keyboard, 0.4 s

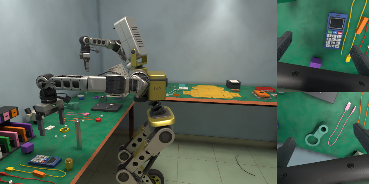R -386 227 1514, 0 100 0, 34 0 -94, 110. L -385 384 837, 1 100 1, -34 1 -94, 110. Base. Camera 540, 0 26 97, 100 1 0

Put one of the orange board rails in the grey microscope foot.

L> a8 f62 s83 e2
